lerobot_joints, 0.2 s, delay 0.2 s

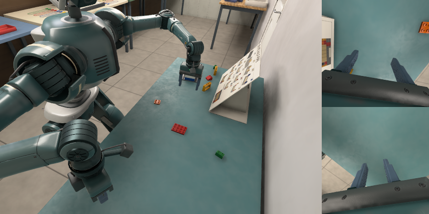R joints 118 105 -109 130 -90 101 -24, 270 -421 152, 0 0 -100, 77 -64 0, 39. L joints 91 50 -99 105 -91 82 -44, 451 222 92, 0 0 -100, -99 15 0, 82. Torso joints 324. Base. Camera 445 -595 632, -12 74 -66, 98 21 5
{"right_j1.pos": 117.8, "right_j2.pos": 105.5, "right_j3.pos": -108.6, "right_j4.pos": 130.5, "right_j5.pos": -90.2, "right_j6.pos": 100.8, "right_j7.pos": -23.8, "right_grip.pos": 35, "left_j1.pos": 91.5, "left_j2.pos": 49.9, "left_j3.pos": -98.9, "left_j4.pos": 105.1, "left_j5.pos": -91.2, "left_j6.pos": 82.3, "left_j7.pos": -43.6, "left_grip.pos": 75, "t1.pos": 323.7, "forward.pos": 0.0, "left.pos": 0.0, "turn_left.pos": 0.0}

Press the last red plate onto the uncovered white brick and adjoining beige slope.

{"right_j1.pos": 117.8, "right_j2.pos": 105.5, "right_j3.pos": -108.5, "right_j4.pos": 130.5, "right_j5.pos": -90.1, "right_j6.pos": 100.9, "right_j7.pos": -23.8, "right_grip.pos": 35, "left_j1.pos": 90.1, "left_j2.pos": 34.7, "left_j3.pos": -98.6, "left_j4.pos": 102.2, "left_j5.pos": -91.6, "left_j6.pos": 81.8, "left_j7.pos": -32.8, "left_grip.pos": 75, "t1.pos": 322.3, "forward.pos": -0.1, "left.pos": 0.0, "turn_left.pos": 0.0}
